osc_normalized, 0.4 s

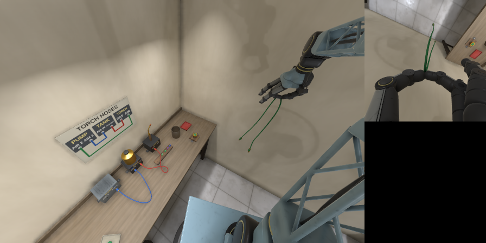R 714 -152 1431, 26 -8 -96, -2 100 -9, 0, tips 0 -12 159, 30 95 176, 0 8 161, -30 94 176. Base. Head 15 45. Camera 18 225 1814, 68 19 -71, 27 -96 0

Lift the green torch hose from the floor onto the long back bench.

[-0.022, 0.029, 0.077, -0.001, -0.007, 0.072, 1.00, 0.000, 0.000, 0.000, 0.000, 0.000, 0.000, 0.000, 0.000, 0.000, 0.000, 0.000, 0.000, 0.000, 0.000, 0.000, 0.000, 0.000]
